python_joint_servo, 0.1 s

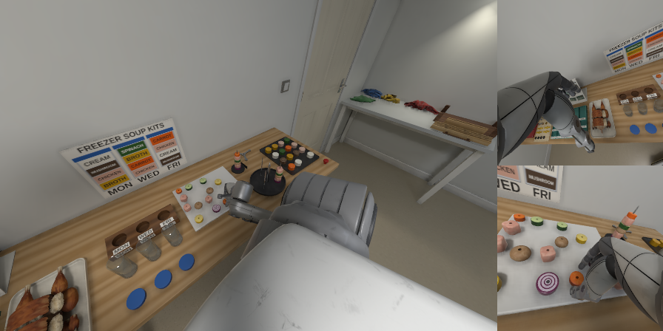R joints -16 28 -6 112 -2 -61 71, 461 -452 35, 22 19 -96, 67 -74 0, 26, tips 14 22 134, 16 80 135, 6 47 80, -11 44 72. L joints 112 67 -61 113 -87 97 -107, 474 119 635, 0 0 -100, -100 0 0, 104, tips 9 10 133, 25 -112 135, 6 -113 135, -11 -113 131. Torso joints 921. Base. Head -59 43. Camera 97 -72 765, 37 -63 -68, -86 -51 0
right.servo_j([-0.273, 0.484, -0.110, 1.954, -0.028, -1.061, 1.243])
right.gripper.move(0.026)
right.move_thumb(0.014, 0.022, 0.134)
right.move_index(0.016, 0.080, 0.135)
right.move_middle(0.006, 0.047, 0.080)
right.move_ring(-0.011, 0.044, 0.072)
left.servo_j([1.951, 1.165, -1.065, 1.980, -1.516, 1.695, -1.873])
left.gripper.move(0.104)
left.move_thumb(0.009, 0.010, 0.133)
left.move_index(0.025, -0.112, 0.135)
left.move_middle(0.006, -0.113, 0.135)
left.move_ring(-0.011, -0.113, 0.131)
torso.move(0.921)
base.move(0.000, 0.000, 0.000)
head.move(-1.032, 0.751)

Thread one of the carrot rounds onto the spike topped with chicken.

right.servo_j([-0.273, 0.475, -0.112, 1.935, -0.037, -1.042, 1.243])
right.gripper.move(0.015)
right.move_thumb(0.015, 0.028, 0.134)
right.move_index(0.016, 0.071, 0.135)
right.move_middle(0.006, 0.047, 0.079)
